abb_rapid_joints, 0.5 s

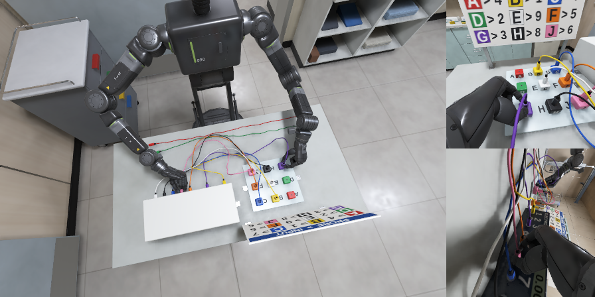R joints 59 57 -91 86 -2 8 3, 569 -256 46, 84 -1 -54, 1 100 0, 4, tips 19 33 124, 16 59 126, 7 45 63, -10 43 56, -22 41 51. L joints 19 32 -10 91 50 -58 28, 541 262 56, 9 -54 -84, -99 -17 0, 4, tips 16 -34 124, 17 -60 126, 7 -45 62, -10 -43 56, -22 -42 51. Torso joints 351. Base. Camera 769 -49 1003, -36 3 -93, 19 98 -5
T_ROB_R: MoveAbsJ [59.4,57.3,-91.0,86.2,-1.9,7.7,2.8], vmax, fine, tool0;
T_ROB_R: g_MoveTo 4.4;
T_ROB_R: Set_thumb [19.4,32.7,124.2];
T_ROB_R: Set_index [16.2,59.1,125.6];
T_ROB_R: Set_middle [7.0,45.1,62.5];
T_ROB_R: Set_ring [-9.9,42.9,56.0];
T_ROB_R: Set_little [-21.6,41.5,50.6];
T_ROB_L: MoveAbsJ [19.2,32.3,-9.5,90.8,49.8,-58.4,27.5], vmax, fine, tool0;
T_ROB_L: g_MoveTo 4.0;
T_ROB_L: Set_thumb [15.9,-33.6,123.7];
T_ROB_L: Set_index [16.8,-60.1,125.7];
T_ROB_L: Set_middle [6.9,-45.2,62.5];
T_ROB_L: Set_ring [-10.3,-43.0,55.9];
T_ROB_L: Set_little [-22.0,-42.2,50.7];
Set_torso [351.5];
Set_base [0.0,0.0,0.0];

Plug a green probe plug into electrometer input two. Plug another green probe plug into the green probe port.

T_ROB_R: MoveAbsJ [55.2,64.6,-85.5,103.3,-1.4,-9.4,4.4], vmax, fine, tool0;
T_ROB_R: g_MoveTo 13.7;
T_ROB_R: Set_thumb [16.3,26.6,124.5];
T_ROB_R: Set_index [15.8,65.7,125.6];
T_ROB_R: Set_middle [6.0,44.6,69.8];
T_ROB_R: Set_ring [-9.9,40.9,61.5];
T_ROB_R: Set_little [-21.6,39.3,55.8];
T_ROB_L: MoveAbsJ [19.5,39.1,-9.3,95.5,47.3,-64.0,27.3], vmax, fine, tool0;
T_ROB_L: g_MoveTo 11.5;
T_ROB_L: Set_thumb [15.5,-27.8,124.1];
T_ROB_L: Set_index [16.3,-66.0,125.7];
T_ROB_L: Set_middle [6.4,-44.2,69.6];
T_ROB_L: Set_ring [-10.2,-40.6,60.5];
T_ROB_L: Set_little [-21.6,-39.7,55.6];
Set_base [-0.8,0.0,-0.1];
